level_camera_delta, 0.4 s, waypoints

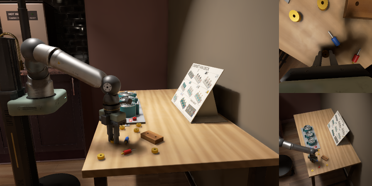R -113 359 719, 0 100 0, 76 0 -65, 23. Camera 374, 0 23 97, 100 2 0

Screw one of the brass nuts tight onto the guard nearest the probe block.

R498484518500484500477
